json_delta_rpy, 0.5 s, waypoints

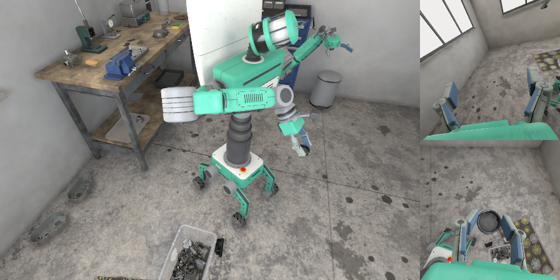R 471 -212 1005, 62 11 -78, 18 -98 0, 45. L 226 584 1031, 80 -55 -23, -58 -80 -14, 116. Base. Camera 662 -838 1611, -53 47 -70, 68 73 -2

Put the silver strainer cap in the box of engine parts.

{"right": {"position": {"x": -0.6, "y": 0.2, "z": -92.9}, "grip": 0.29}, "left": {"position": {"x": 0.3, "y": 0.1, "z": -92.3}, "rotation": {"roll": 0.1, "pitch": 0.0, "yaw": 0.0}}, "base": {"forward": -0.1, "left": 0.1, "turn_left": 0.0}}
